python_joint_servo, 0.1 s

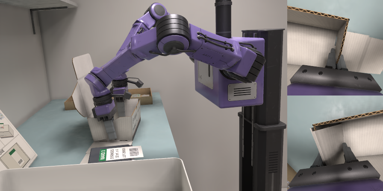R joints 138 4 32 101 -20 -60 76, 473 -82 43, -1 -7 -100, 20 98 -7, 48. L joints 119 22 45 86 -28 -84 54, 519 145 26, -16 4 -99, 22 98 0, 6. Torso joints 692. Base. Camera 483 1153 391, -8 -97 -22, -99 10 -7
right.servo_j([2.400, 0.067, 0.567, 1.756, -0.340, -1.052, 1.328])
right.gripper.move(0.048)
left.servo_j([2.069, 0.380, 0.783, 1.500, -0.485, -1.459, 0.948])
left.gripper.move(0.006)
torso.move(0.692)
base.move(0.000, 0.000, 0.000)

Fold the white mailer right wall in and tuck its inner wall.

right.servo_j([2.368, -0.021, 0.537, 1.710, -0.334, -1.148, 1.385])
right.gripper.move(0.053)
left.servo_j([2.050, 0.364, 0.782, 1.470, -0.460, -1.487, 0.945])
left.gripper.move(0.000)
